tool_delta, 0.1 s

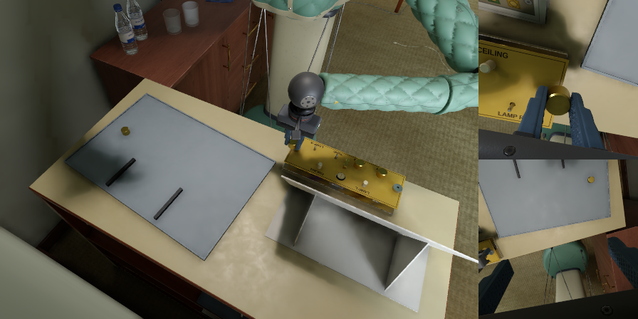R -220 296 664, 0 100 0, -85 0 53, 110. L 167 726 573, 0 100 0, -88 0 47, 26. Camera 1660, 1 82 58, 100 -1 0

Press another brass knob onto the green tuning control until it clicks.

R500500500 L477448499500500500475
